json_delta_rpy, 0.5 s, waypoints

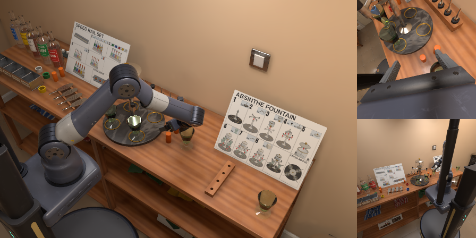R 504 -202 160, 17 67 -72, 97 -25 -1, 96. Base. Camera -373 -870 1290, 58 41 -71, 58 -82 0

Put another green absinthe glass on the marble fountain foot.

{"arm": {"position": {"x": 28.5, "y": -84.0, "z": -8.3}, "rotation": {"roll": 1.0, "pitch": -0.5, "yaw": -16.0}}, "base": {"forward": 0.0, "left": 0.1, "turn_left": 0.0}}
